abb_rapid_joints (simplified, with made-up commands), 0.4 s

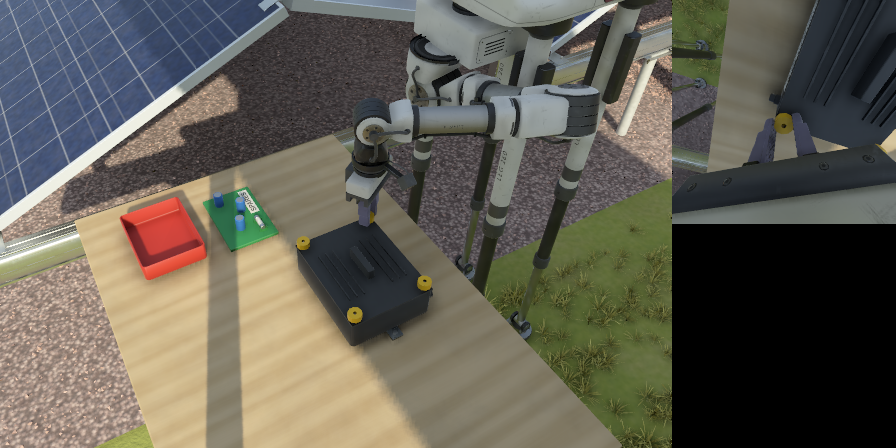R joints -101 109 76 128 67 89 29, 541 192 87, 0 0 -100, 85 53 0, 24. Torso joints 557. Base. Camera 1036 902 914, -36 -61 -70, -86 51 0
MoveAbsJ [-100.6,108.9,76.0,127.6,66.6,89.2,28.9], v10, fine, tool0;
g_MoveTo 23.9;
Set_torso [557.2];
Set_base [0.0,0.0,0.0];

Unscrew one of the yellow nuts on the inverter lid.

MoveAbsJ [-100.8,108.6,75.9,127.8,66.7,89.3,-27.4], v10, fine, tool0;
g_MoveTo 15.1;
Set_base [-0.3,0.1,0.0];
